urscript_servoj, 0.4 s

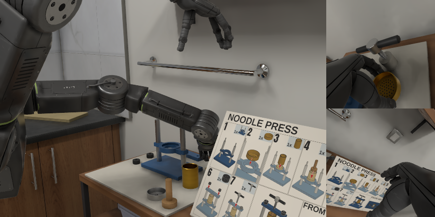R joints 157 29 -129 86 119 -71 42, 523 -159 460, 0 0 -100, 100 0 0, 81, tips 13 -10 103, 18 89 104, 3 90 105, -11 90 102, -24 88 86. L joints 91 4 -121 43 76 -77 113, 688 150 41, 6 -2 -100, -42 -91 -1, 51, tips 13 -6 105, 20 -70 105, 5 -70 105, -8 -34 53, -18 -33 48. Torso joints 638. Base. Camera 191 -936 515, 28 93 -22, 95 -30 -4
servoj([2.7467, 0.5126, -2.2558, 1.4997, 2.0820, -1.2431, 0.7404]) # right
rq_move(0) # right
set_thumb([0.013, -0.010, 0.103]) # right
set_index([0.018, 0.089, 0.104]) # right
set_middle([0.003, 0.090, 0.105]) # right
set_ring([-0.011, 0.090, 0.102]) # right
set_little([-0.024, 0.088, 0.086]) # right
servoj([1.5839, 0.0746, -2.1130, 0.7587, 1.3178, -1.3419, 1.9683]) # left
rq_move(94) # left
set_thumb([0.013, -0.006, 0.105]) # left
set_index([0.020, -0.070, 0.105]) # left
set_middle([0.005, -0.070, 0.105]) # left
set_ring([-0.008, -0.034, 0.053]) # left
set_little([-0.018, -0.033, 0.048]) # left
set_torso([0.638])
set_base([0.000, 0.000, 0.0000])

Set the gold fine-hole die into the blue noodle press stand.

servoj([2.7464, 0.5117, -2.2556, 1.4983, 2.0824, -1.2437, 0.7399]) # right
servoj([1.8332, 0.3825, -2.1173, 1.1778, 1.3012, -1.2243, 1.7263]) # left
rq_move(140) # left
set_thumb([0.015, -0.029, 0.102]) # left
set_index([0.019, -0.057, 0.104]) # left
set_middle([0.005, -0.058, 0.103]) # left
set_ring([-0.008, -0.034, 0.051]) # left
set_little([-0.017, -0.033, 0.045]) # left
set_base([0.000, 0.000, -0.0001])
